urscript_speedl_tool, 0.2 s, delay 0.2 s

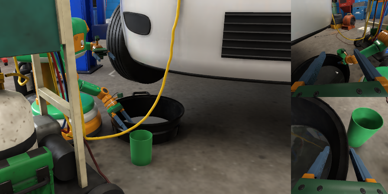R -89 601 1197, 63 68 -37, -49 -2 -87, 56. L -228 291 1454, 47 18 -87, -88 -1 -48, 80. Camera 720, 0 34 94, 100 0 0

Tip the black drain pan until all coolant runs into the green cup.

speedl(in_tool([0.000, 0.000, 0.000, 0.00, 0.00, 0.00]), a=5) # right
rq_move(223) # right
speedl(in_tool([0.000, 0.000, 0.000, 0.00, 0.00, 0.00]), a=5) # left
rq_move(0) # left
